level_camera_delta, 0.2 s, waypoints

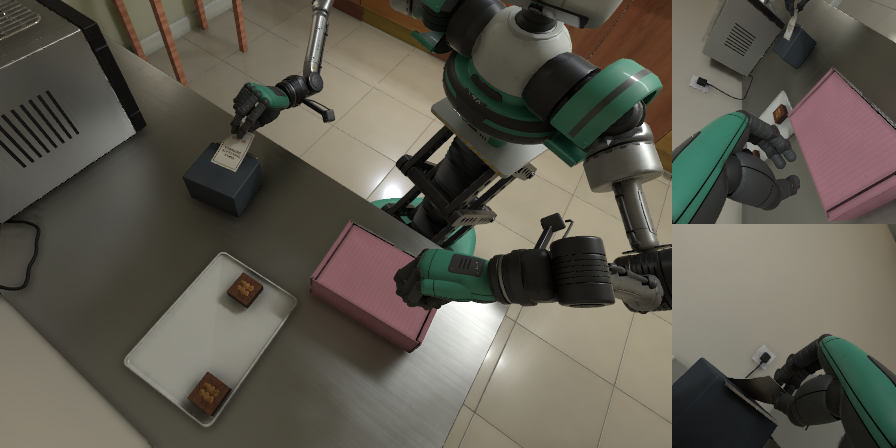R -156 583 561, -65 40 -64, -18 -90 -39, 0, tips 15 42 124, 24 53 125, 6 52 125, -10 40 61, -21 40 55. L 169 521 185, -19 97 -17, 86 7 -51, 14, tips 15 -32 125, 24 -61 125, 6 -61 125, -9 -40 66, -21 -39 60. Base. Camera 1586, 7 86 51, 100 -8 0

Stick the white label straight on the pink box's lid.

R503477508500500500501t501509497i499496498m500495497r500500498l500500498 L500500500500500500499t500500500i500500501m500500500r500500500l499499499 B500500500
